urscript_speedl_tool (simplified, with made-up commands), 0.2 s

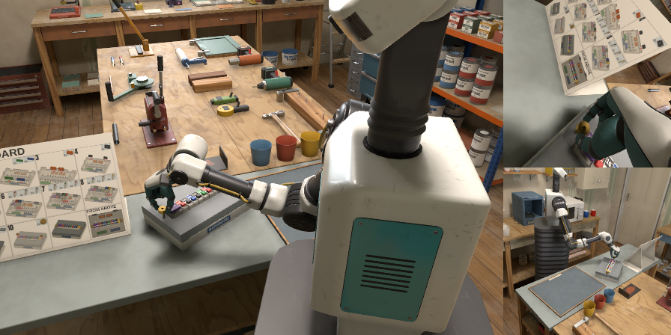R -256 717 931, 0 100 1, -92 0 38, 10, tips 15 29 124, 15 64 125, 7 44 63, -10 42 56, -22 42 51. Base. Camera 812, 0 53 85, 100 1 0

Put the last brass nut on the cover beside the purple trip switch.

speedl(in_tool([0.002, -0.001, 0.041, 0.00, 0.00, 0.00]), a=5)
rq_move(255)
set_thumb([0.000, 0.000, 0.000])
set_index([0.000, 0.000, 0.000])
set_middle([0.000, 0.000, 0.000])
set_ring([0.000, 0.000, 0.000])
set_little([0.000, 0.000, 0.000])
set_base([0.000, 0.000, 0.00])
